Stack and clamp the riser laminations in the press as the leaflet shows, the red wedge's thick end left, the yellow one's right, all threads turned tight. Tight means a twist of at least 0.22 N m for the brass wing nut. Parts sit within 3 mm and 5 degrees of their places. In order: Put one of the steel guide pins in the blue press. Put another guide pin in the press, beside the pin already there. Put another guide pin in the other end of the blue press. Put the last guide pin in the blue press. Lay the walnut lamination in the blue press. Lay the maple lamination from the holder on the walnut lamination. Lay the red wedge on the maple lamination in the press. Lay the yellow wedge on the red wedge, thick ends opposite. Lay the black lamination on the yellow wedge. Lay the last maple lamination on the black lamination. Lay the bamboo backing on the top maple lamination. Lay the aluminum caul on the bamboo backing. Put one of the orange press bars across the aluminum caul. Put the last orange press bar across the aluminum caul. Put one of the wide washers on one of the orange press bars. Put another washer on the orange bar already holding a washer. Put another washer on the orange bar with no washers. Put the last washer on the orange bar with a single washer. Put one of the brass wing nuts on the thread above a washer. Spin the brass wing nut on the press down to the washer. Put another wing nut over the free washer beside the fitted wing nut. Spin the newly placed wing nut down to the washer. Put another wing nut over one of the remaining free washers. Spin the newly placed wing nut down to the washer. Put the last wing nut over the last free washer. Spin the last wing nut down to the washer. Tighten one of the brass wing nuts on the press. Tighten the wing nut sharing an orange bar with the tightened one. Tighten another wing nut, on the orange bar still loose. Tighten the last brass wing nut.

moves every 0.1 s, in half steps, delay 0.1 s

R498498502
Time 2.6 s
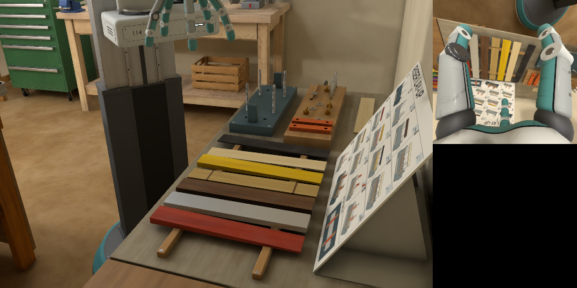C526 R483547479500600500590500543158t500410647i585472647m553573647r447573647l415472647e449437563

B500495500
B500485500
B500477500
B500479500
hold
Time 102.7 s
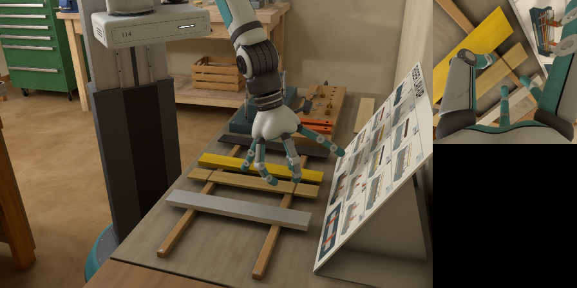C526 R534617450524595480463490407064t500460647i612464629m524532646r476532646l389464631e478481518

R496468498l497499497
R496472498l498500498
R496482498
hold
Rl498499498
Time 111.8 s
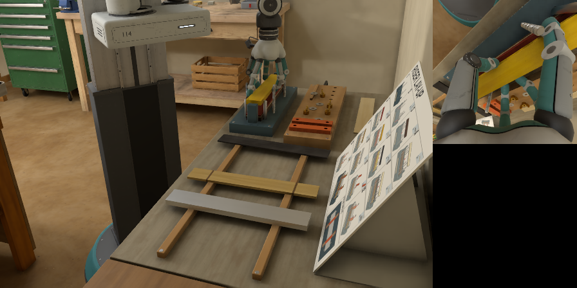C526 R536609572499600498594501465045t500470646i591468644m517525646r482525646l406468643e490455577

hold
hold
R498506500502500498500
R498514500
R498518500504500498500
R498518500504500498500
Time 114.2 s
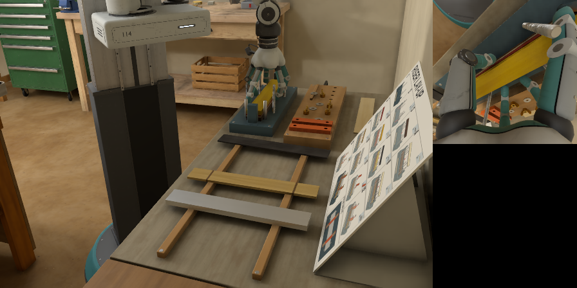C526 R536614572500600500594500465064t500460647i606465635m524533646r477533646l393465634e494458576

R498490500
R498474500i504499497l497499497
R496456498
R496440496500504500500
R497426480500514500500
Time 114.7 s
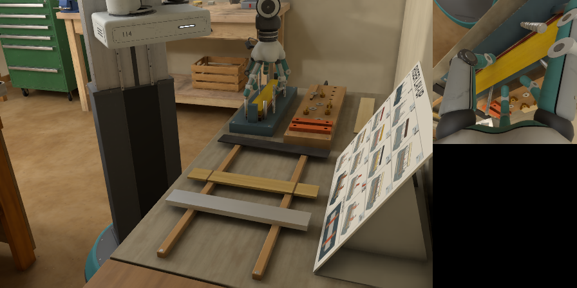C526 R536606571500600500593500464064t500460647i612463630m524533646r477533646l388463629e487453576

R495418458500528500500i501500499
R494436430500546500500
R493474400500566502500
R492506382500576502500
R492524378500580500500i502499498
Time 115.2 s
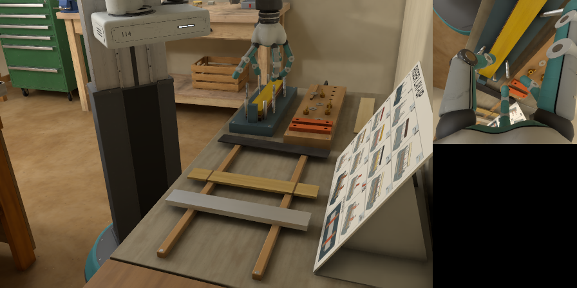C526 R535593553500600501570501429064t500460647i611464631m524533646r477533646l387463629e478447571

R492530380498580500500
R492530382498578500500
R489538386498576500500i501500499
R489552390498572500500
R493558402496566500500
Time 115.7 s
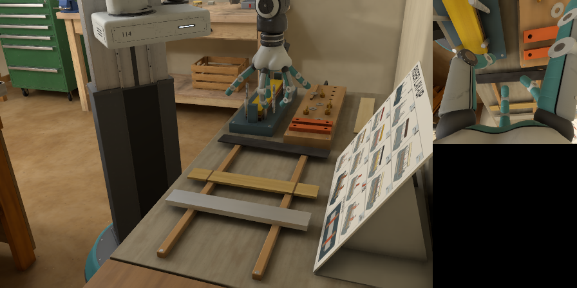C526 R533603521500600501504501400064t500460647i612463630m524533646r477533646l387463629e482455553

R495554414496558500500
R494546432498546500500i502499498
R494538450498534498500
R497530470498520498500
R496526488498508500500i501500499
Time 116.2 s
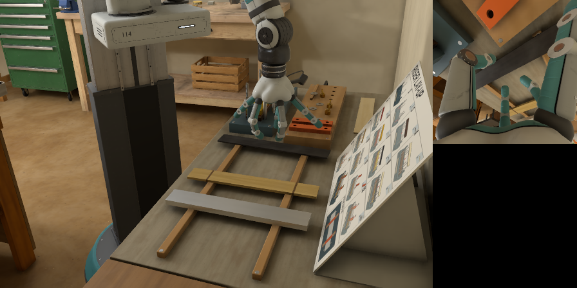C526 R532616501500600500460500408064t500460647i612463630m524533646r477533646l387463629e487468538

R498518498498502500500
hold
hold
Ri502499498
hold
hold
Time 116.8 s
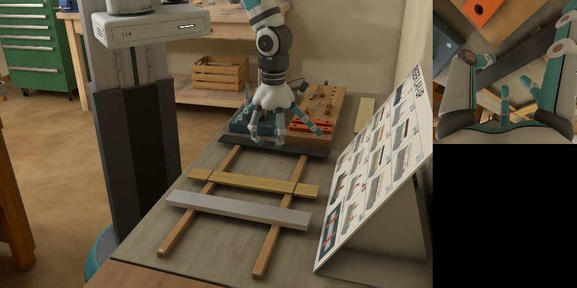C526 R532619500500600499458499409064t500460647i612463630m524533646r477533646l387463629e488471536

R498504500t500503500i501500499m498498500r501497500
R496510500m499499500r500499500
R496516500500502500500t500506498i498501502m497496499r503496499l502501502
R496518502t500501500i499500500m499498500r501499500l499500500
R498518502t500503500r501498500l500500501
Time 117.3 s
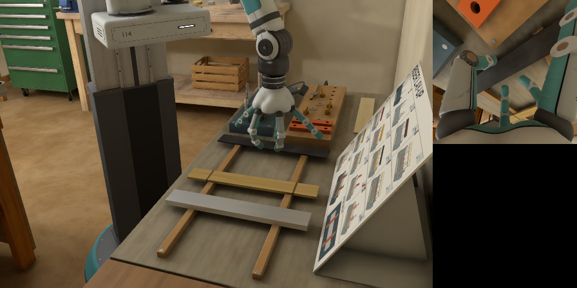C526 R531622500500600499458499409057t500465646i612464630m522530646r478530646l388463629e489473535

R498516500t500506499i497501503m497496499r503496499l503501503
R498508500t500500501i502500499m500500501r500500501l501500500
Rt500497500l499500499
Rt500495501m501501501r499501501
Rt500504500m498498500r502497500l496499496
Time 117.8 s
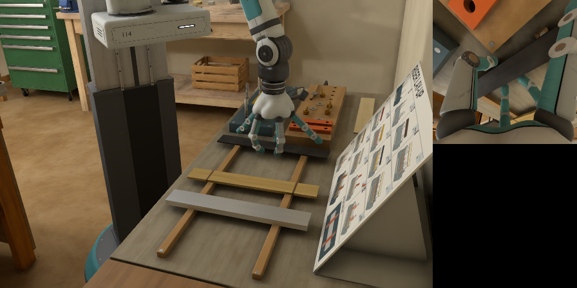C526 R531625500500600499458499409056t500465646i613464629m521529647r479529647l391464632e490475534

Rt500509500m496494500r504494500
Rt500512500m494492500r506492500
Rt500501500m497496500r501499500
Rt500504498i499500501m498497498r502496498l498499498
Rt500509495i496501504m497493496r504492496l501500500
Rt500513494i493502506m495492495r505490495l504501503
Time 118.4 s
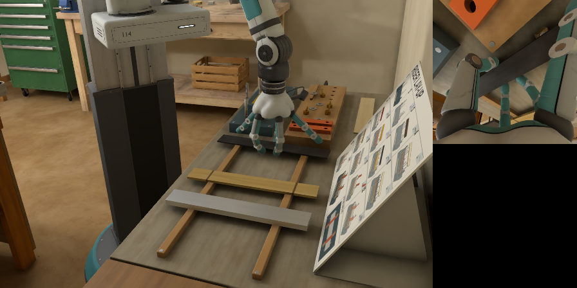C526 R531625500500600499458499409048t500468648i613464629m518526648r482527647l391465632e490475534

Ri493502506m496492496l505502504
Rt500514494i494502505m495490496r505490496l504501503
Ri494502505m496490496l502501501
Ri494502505r504490496l501500500
hold
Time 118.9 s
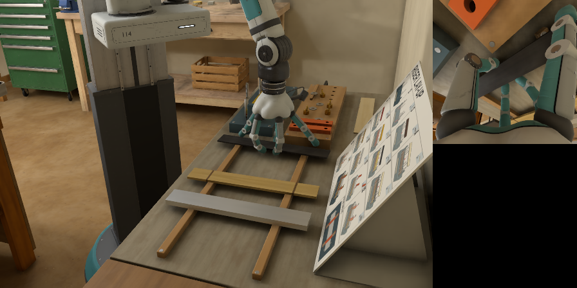C526 R531625500500600499458499409045t500470647i605466636m517526646r483526646l400468640e490475534

hold
R498482502m497490497l497499498
R498464502
R498440504500498500500r503489496
R498424510502492500500
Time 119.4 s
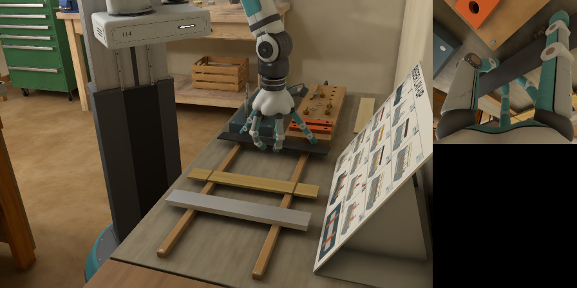C526 R531620500500600499458499409045t500470647i600468640m517525646r483526646l403468642e488470537

R499426540502474500500
R502436572500454500500
R505444596500440500500m498489496r502489496
R505450606500432500500
R505452610500428500500
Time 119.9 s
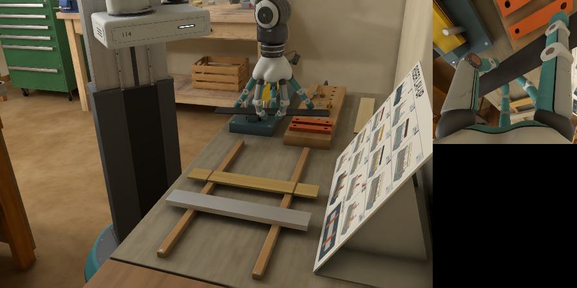C526 R532604514500600500488500401045t500470647i600468640m517525646r483525646l403468642e483458548

R505452610502426500500
R505458612502426502500
R505468616502426502500
R504482618502424500500
R505494614502426500500m498489496r501488496
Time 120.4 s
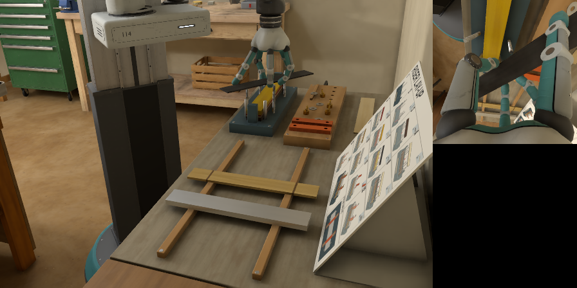C526 R534593545500600499555500416045t500469647i600468640m518525646r482525646l403468642e478448566

R505504600502434500500
R504512582502446500500
R502520558502462500500
R501526538500474500500
R499530520500486500500
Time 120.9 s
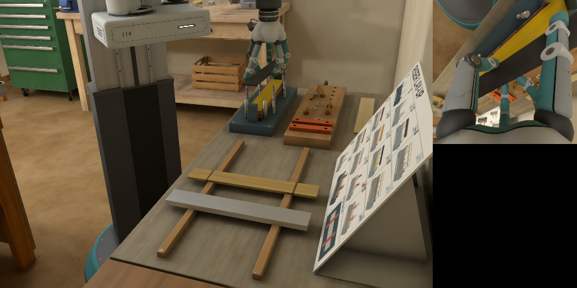C526 R536595570500600499592500461045t500469647i600468640m518525646r482525646l403468642e481448577

R498534508
R498530502
R498524500502500498500m499489497
R498512500
hold
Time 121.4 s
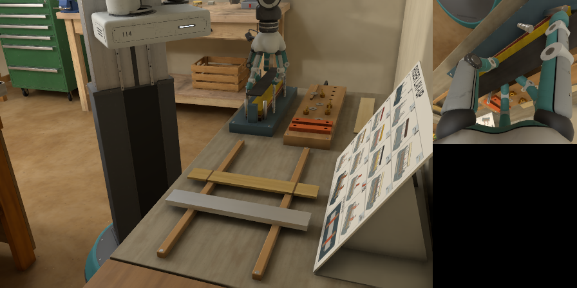C526 R536603572500600500594500465045t500469647i600468640m518525646r482525646l402468641e486452577

hold
hold
Rm499489496r500488497
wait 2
R496502498496500502500
R496508496494500502500
R498510498494500502500
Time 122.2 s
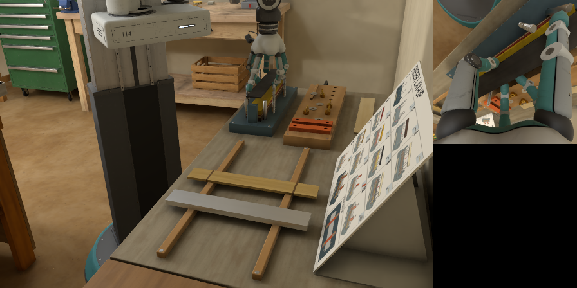C526 R536605572499600498593500464045t500469647i600468640m518525647r482525647l402468641e487452577

R498510500
R498506502
R498502502
R498502502502500498500
R498504500504500498500
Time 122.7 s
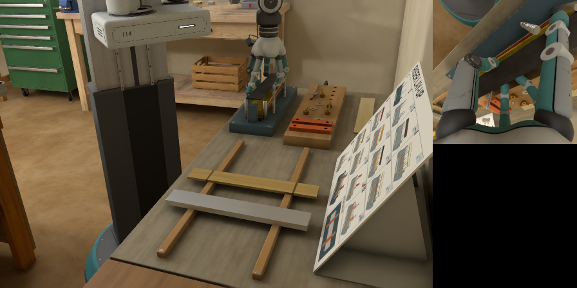C526 R536607572499600497594500465045t500469647i600468640m518525647r482525647l402468641e489454578

R498506498504500498500
R498506500504500498500m500489497
R496506500504500498500
R496506500
hold
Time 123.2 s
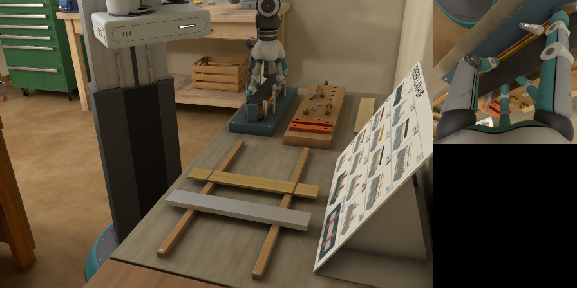C526 R536609572500600500593500464046t500469647i600468640m518525647r482525647l402468641e490455576

hold
R498498500
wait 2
R498506500
R498512500
R498512500
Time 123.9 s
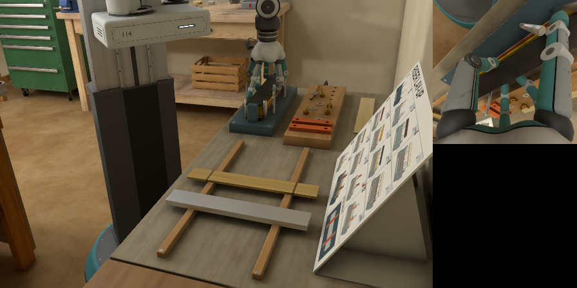C526 R536610572500600500593500464046t500469647i600468640m518525647r482525647l402468641e491456576

R498508500
R498504500
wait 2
Rt500511496m499493498r502492498
Rt500504498m500497499r500497499l499500500
Rt500499500m501500500r499500500
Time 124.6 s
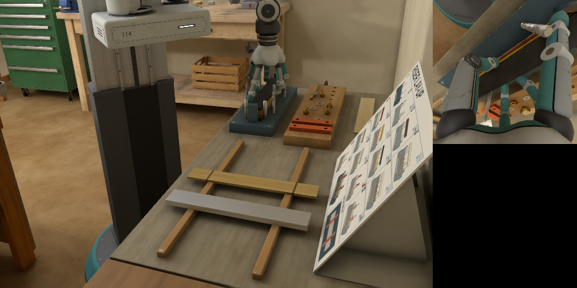C526 R536612572500600500593500464046t500469647i600468640m518525647r482525647l402468641e492457576

Rm501500500r499500500
Rm501501500r499501500
Rt500500499r499501500l501500501
Rt500497500m502503500r498502500
Rt500493499i504499497m504506499r495505499l495499497
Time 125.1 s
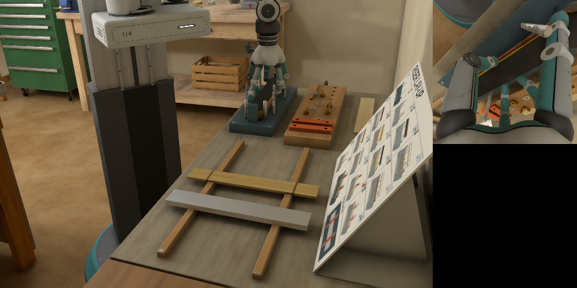C526 R536612572500600500593500464051t500466647i600468640m520527647r480527647l402467641e492457576

Rt500493500i507498495r496505500l492498494
Rm503504500r497504500l493498495
Rt500499500i506498495r499502500l493498495
Rl493498494
R498496500i504498497
R498486500i504498497
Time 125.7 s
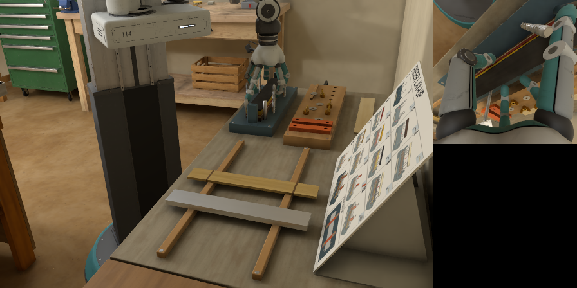C526 R536612572500600500593500464063t500460646i606466635m523532647r477532647l393465635e492457576

R496472500i504498497
R496452500i504499496l496499497
R498434500i503499497
R498430500i503499497l496499496
R498438502l497499497
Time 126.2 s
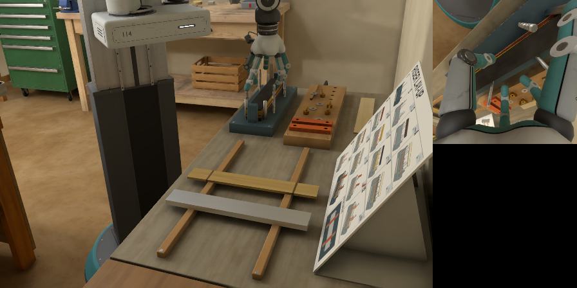C526 R536602572501600500593499464063t500460646i611464631m523532647r477532647l391464632e485451577

R498456502
R498472500
hold
R498496500
hold
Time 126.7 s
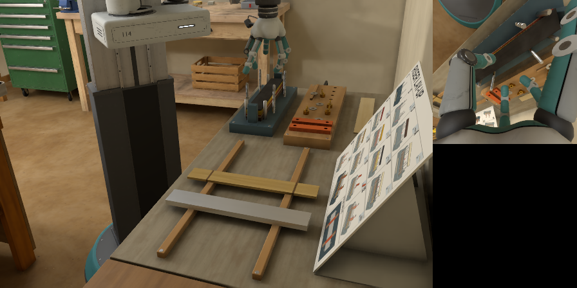C526 R536592572500600500593500464063t500460646i613463629m523532647r477532647l388464630e477446578

hold
Rt500497501m501502501r499502501
Rt500485504m508512503r492512503
Rt500468504m519526503r481526503
R498498500t500461501m525534500r477532501
Rt500466497m522530497r478530497
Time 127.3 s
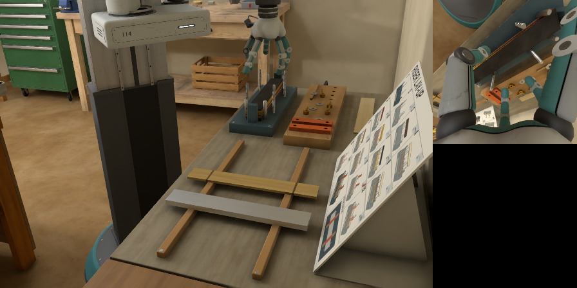C526 R536592572500600500593500464104t500439651i613463629m535548651r465548651l388464630e477446578

Rt500479496r486519496
Rt500488497
hold
hold
R506500498t500506500m500499500r501499500
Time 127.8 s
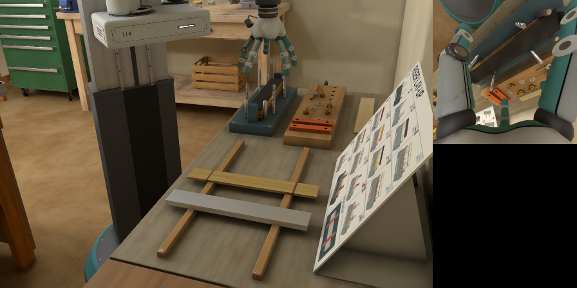C526 R536592572500600500593500464158t500409647i613463629m552572647r448572647l388464630e477446578

R516504496t500510500m498496500r503496500
R526508495t500512500m495494500r505494500
R532510493t500510499m494492499r506492499
R534510491t500508499m494492499r506492499
R534510491t500506499m494492499r506491499
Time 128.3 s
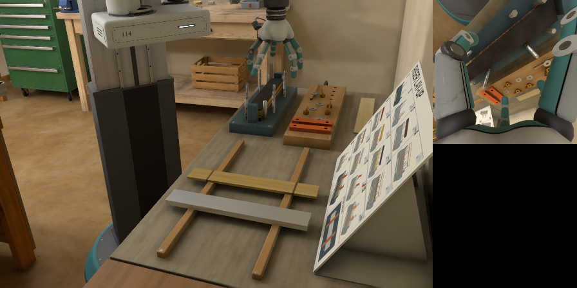C526 R543594571500600500593500464141t500423647i613463629m547564647r454564647l388464630e481448577

R534510493t500505500m494492500r506491500
R534510493t500505500m494492500r506491500
R534510493t500506500m494491500r507491500
R534510493t500507500m493490500r507491500
R534508493t500508500m493490500r507490500
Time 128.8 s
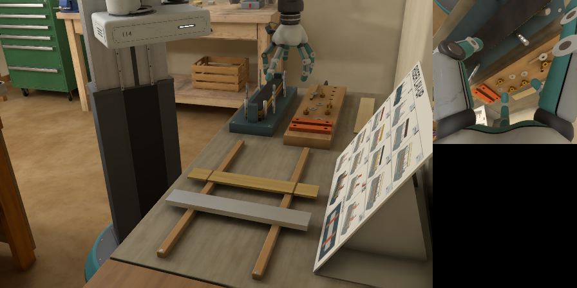C526 R554598568500600500593500464111t500433646i613463629m537551647r464550646l388464630e490455576

R534508493t500508500m493490500r507490500
R532510493t500508500m493490500r507490500
R532510493t500508501m493490500r507490499
R534510493t500508500m493490495r507491495
R536510493t500509500m497496499r503496499
